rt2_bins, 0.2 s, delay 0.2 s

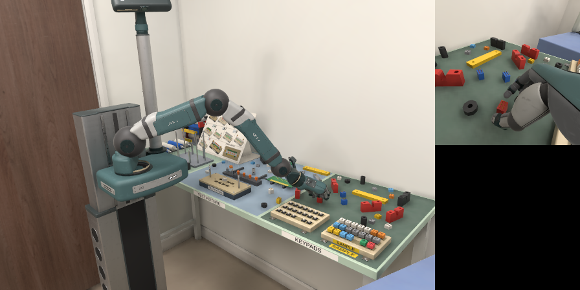R 476 596 887, -14 56 -81, 97 26 1, 22, tips 15 21 124, 16 72 126, 6 44 74. Base. Camera 1138 -514 1518, -72 62 -30, 67 74 -6

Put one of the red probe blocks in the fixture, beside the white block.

0 128 129 131 103 118 157 195 128 128 128 128 128 128 128 128 128 128 128 128
